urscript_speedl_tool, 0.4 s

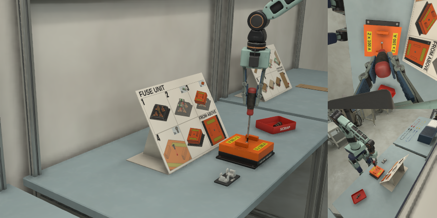R 323 388 1452, 0 100 4, -95 -1 30, 28. Base. Camera 610, 1 29 96, 100 -2 0

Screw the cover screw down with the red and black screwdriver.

speedl(in_tool([0.004, -0.009, 0.000, 0.07, -0.01, 2.16]), a=5)
rq_move(220)
set_base([0.000, 0.000, 0.000])
